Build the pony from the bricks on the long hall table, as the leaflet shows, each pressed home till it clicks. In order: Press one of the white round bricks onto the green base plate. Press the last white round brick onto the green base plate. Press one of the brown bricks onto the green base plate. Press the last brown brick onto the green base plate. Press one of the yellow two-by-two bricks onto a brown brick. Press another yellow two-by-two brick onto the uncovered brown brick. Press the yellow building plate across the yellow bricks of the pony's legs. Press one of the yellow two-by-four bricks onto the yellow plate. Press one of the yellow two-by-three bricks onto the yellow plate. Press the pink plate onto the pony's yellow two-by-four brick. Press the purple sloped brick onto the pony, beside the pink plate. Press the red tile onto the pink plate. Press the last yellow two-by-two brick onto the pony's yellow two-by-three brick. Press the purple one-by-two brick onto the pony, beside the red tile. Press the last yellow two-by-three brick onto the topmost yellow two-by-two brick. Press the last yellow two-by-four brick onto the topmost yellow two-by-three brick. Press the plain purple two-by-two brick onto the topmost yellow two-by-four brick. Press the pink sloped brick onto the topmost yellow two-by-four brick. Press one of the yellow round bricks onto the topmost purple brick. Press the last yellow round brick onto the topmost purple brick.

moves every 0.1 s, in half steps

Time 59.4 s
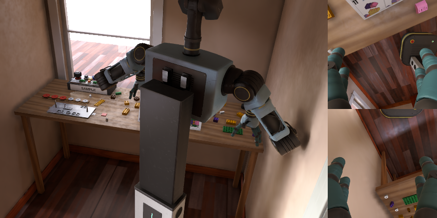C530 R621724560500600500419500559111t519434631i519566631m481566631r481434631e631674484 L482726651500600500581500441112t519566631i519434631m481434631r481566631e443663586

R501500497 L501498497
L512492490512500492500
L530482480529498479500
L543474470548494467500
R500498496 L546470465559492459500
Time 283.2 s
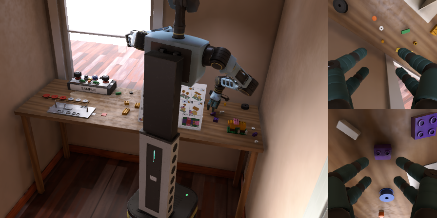C530 R605767706487599508447500415040t518472631i519528631m481527631r481473631e635687632 L536699752500600500408500461047t519531631i519468631m481469631r481531631e463660737

R498544496t500499500i500501500m500502500r500498500
R497534499
R499522498
R499514498
hold
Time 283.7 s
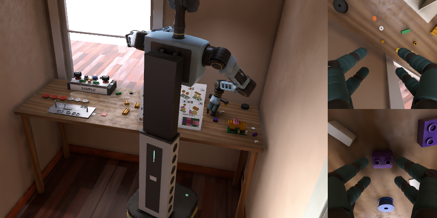C530 R605773706487599508448500415042t518471631i519529631m481529631r481471631e632689633 L536699752500600500408500461047t519531631i519468631m481469631r481531631e463660737

hold
hold
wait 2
Rt500511500i500489500m500488500r500512500
hold
Rt500512500i500489500m500488500r500512500
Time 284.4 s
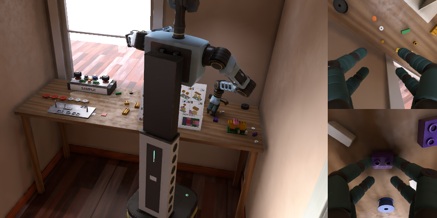C530 R605774705487599508448500415028t518479631i519523631m481520631r481480631e632689633 L536699752500600500408500461047t519531631i519468631m481469631r481531631e463660737

Rt500504499i500492498m500493498r500508498
Rt500516493i500473489m500477489r500523489
R499500498t500527485i500458475m500465476r500535476
Rt500530483i500455470m500466474r500534474
Rt500532483i500453467m500471478r500529478
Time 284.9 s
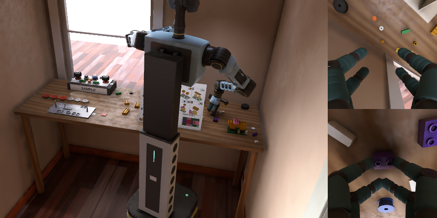C530 R605774706487599508448500415024t518481630i519522631m481505625r481495625e632689633 L536699752500600500408500461047t519531631i519468631m481469631r481531631e463660737

Rt500531484m500472479r500528479
Ri500453468
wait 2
R499482498
R500464496
R504440489500496500500
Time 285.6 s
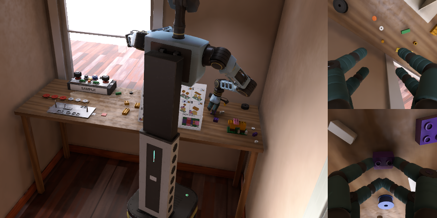C530 R605770705487599508448500415024t518482630i519522631m481505625r481496625e633689633 L536699752500600500408500461047t519531631i519468631m481469631r481531631e463660737

R508424476500492500500
R517412456500486500500
R527410436500482500500
R533416417500480500500
R540426403500478500500
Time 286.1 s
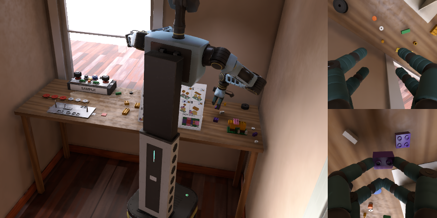C530 R610753695487599508457501410024t518482630i519522631m481505625r481496625e642680623 L536699752500600500408500461047t519531631i519468631m481469631r481531631e463660737

R541440393498478501500
R545454387497476499500
R547468382497476499500
R546480380498476501500t501530485i500453467
R547498382498478501500
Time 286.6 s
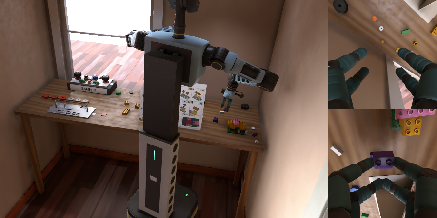C530 R618746674486599505470501405024t518482630i519522631m481505625r481496625e649665603 L537699752500600500408500461047t519531631i519468631m481469631r481531631e463660737

R543514388498482501500
R533532413498486501500
R524544439
R511538468
hold
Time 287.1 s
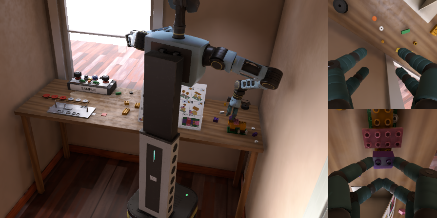C530 R625752658485599503479500402024t519481630i519522631m481505625r481496625e648656593 L537699752500600500408500461047t519531631i519468631m481469631r481531631e463660737

R500508496500498500500
hold
hold
Ri500452466
R497500499497498499500
R496504502494496501500
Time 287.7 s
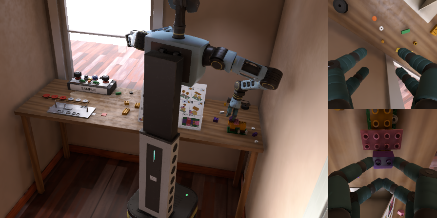C530 R625753657485599502481499402024t519481630i519522631m481505625r481496625e648657593 L537699752500600500408500461047t519531631i519468631m481469631r481531631e463660737

R495508503494496501500
R495510503
R496508502497498499500
R497506499
R499504498
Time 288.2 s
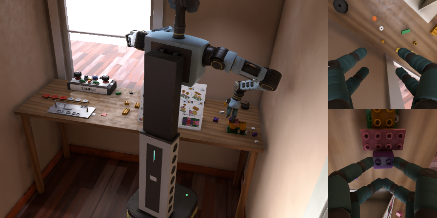C530 R625755658485599499482497402024t519481630i519522631m481505625r481496625e648659595 L537699752500600500408500461047t519531631i519468631m481469631r481531631e463660737

hold
R499502498
R499504498
R499508498
R499512498
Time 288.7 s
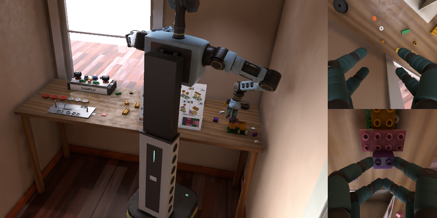C530 R625756658485599499482497402024t519481630i519522631m481505625r481496625e648660595 L537699752500600500408500461047t519531631i519468631m481469631r481531631e463660737

R499514498
R497518499
R497518499
hold
hold
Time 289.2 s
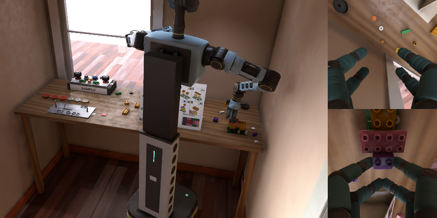C530 R625757658486599499482496402024t519481630i519522631m481505625r481495625e648661596 L536699752500600500408500461047t519531631i519468631m481469631r481531631e463660737

Rt499531483i500453469
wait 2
R498510496t500517494i500473489m500484491r500516491
R498508496t501500500i500499500m500501500r500501500
R498506496t501498500i500502500m500502500r500498500
R498504496t500496500i500503500m500504500r500496500
R498498496t500489501i500509500m500515503r500484503
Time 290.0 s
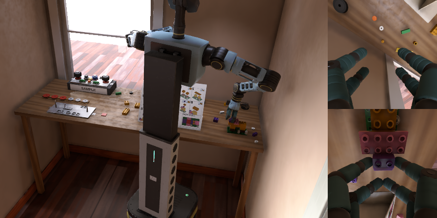C530 R625758658486599499482496402030t519479630i519525631m481508626r481493626e648661596 L537699752500600500408500461047t519531631i519468631m481469631r481531631e463660737

R496488497501500502500t500487501i500510500m500518504r500481504
R497468499t500492501i500505500m500517504r500482504
R498446501t500498500i500501500m500512502r500488502
R498416505501500497500t500501500r500492501
R497392512500500496500m500505501
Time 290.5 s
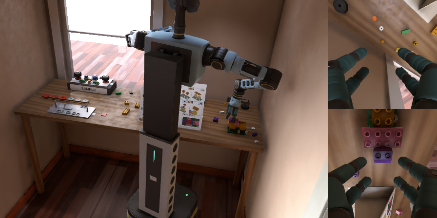C530 R625750658485599499482497402047t519468631i519532631m481528630r481472630e649657594 L537699752500600500408500461047t519531631i519468631m481469631r481531631e463660737

R495376522499500494500i500499500
R496370533499500494500
R497372548500500491500
R496378564500500491500
R496392582500498491500
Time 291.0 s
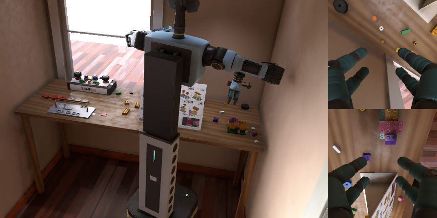C530 R624727664490599500482498402046t519469631i519531631m481531631r481470631e650652594 L537699752500600500408500461047t519531631i519468631m481469631r481531631e463660737

R495406600500498491500
R495420614500500491500e510552617
R494430621500500491500e503546634
R493434623500500491500e496532638
R492434617500500491500
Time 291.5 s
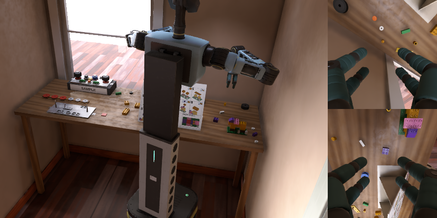C530 R624708688496600499482499402046t519469631i519531631m481531631r481470631e651661617 L537699752499600500408500461047t519531631i519468631m481469631r481531631e463660737

R494434601503500492500
R494440579
R496458546502500495500e492484557
R497478521501500497500
hold
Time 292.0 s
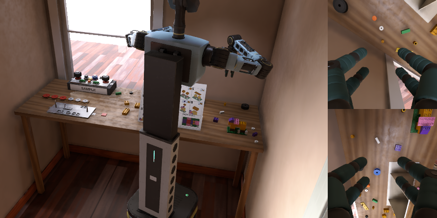C530 R623698704500600499482500402046t519469631i519531631m481531631r481470631e649660634 L536699752500600500408500461047t519531631i519468631m481469631r481531631e463660737

hold
hold
hold
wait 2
B496504503
B488510508
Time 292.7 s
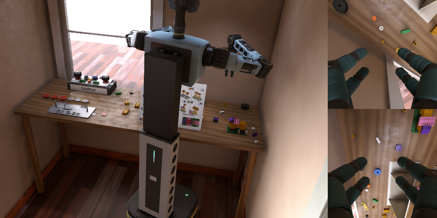C530 R623698704500600500482500402046t519469631i519531631m481531631r481470631e649660634 L536699752499600500408499461047t519531631i519468631m481469631r481531631e462660737

B480518514
B472524519
B465530524
B459535528
B455539531
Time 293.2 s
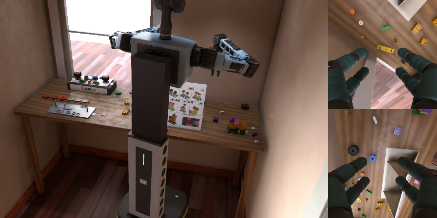C530 R600698704500600500489500401046t519469631i519531631m481531631r481470631e628660636 L510699746500600500411500455047t519531631i519468631m481469631r481531631e433660724

B452541533
B450542535
B449542535
B450541534
B453540532
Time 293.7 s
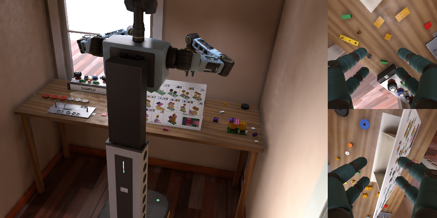C530 R553698698500600500503500400046t519469631i519531631m481531631r481470631e594660635 L458699727500600500418500443047t519531631i519468631m481469631r481531631e390660698

B458536529
B463531526
B470526521
B477520516
B485513511
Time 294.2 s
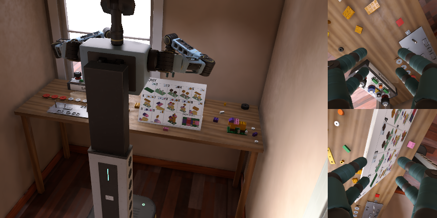C530 R525697692501600500512500401046t519469631i519531631m481531631r481470631e570660633 L428699712500600500423500436047t519531631i519468631m481469631r481531631e361660676

B493506505
hold
hold
hold
hold
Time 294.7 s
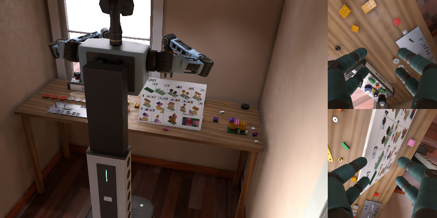C530 R522698692500600500513500401046t519469631i519531631m481531631r481470631e567660632 L425699711499600500424499435047t519531631i519468631m481469631r481531631e359660674

hold
hold
hold
hold
L496524488502494502500
